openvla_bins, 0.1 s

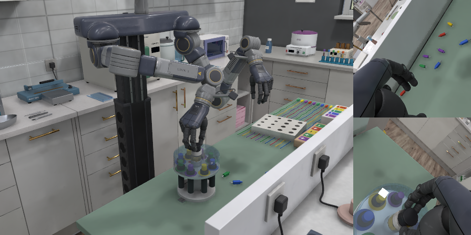R 67 93 1073, 2 93 37, -63 30 -72, 29, tips 15 23 124, 24 67 125, 5 67 126, -10 43 56, -22 42 51. L 337 -80 1323, 3 93 37, -28 -35 89, 46, tips 15 -16 125, 24 -77 126, 6 -77 126, -10 -40 66, -21 -39 60. Base. Camera 677, -2 -93 -38

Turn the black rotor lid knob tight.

128 128 128 128 128 128 109 128 128 128 128 128 128 128 129 128 128 127 130 128 128 130 128 128 128 128 128 128 124 128 128 128 128 128 128 128 128 128 128 128 128 128 128 128 128 128 128
